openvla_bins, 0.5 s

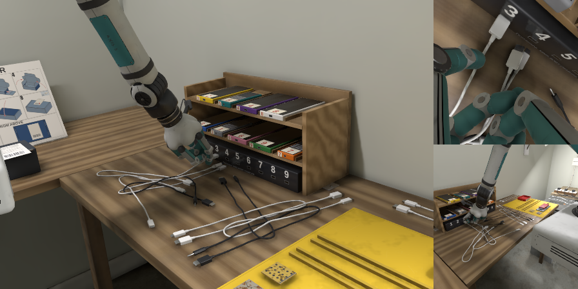R -36 41 1128, 48 68 55, 36 41 -84, 33, tips 0 -47 146, -21 7 90, 8 11 147, 12 1 116, 10 -9 115. Base. Camera 459, -7 -94 -34

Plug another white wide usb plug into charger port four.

128 128 128 128 128 128 48 128 128 128 128 128 128 124 122 125 128 128 128 128 128 128 128 128 128
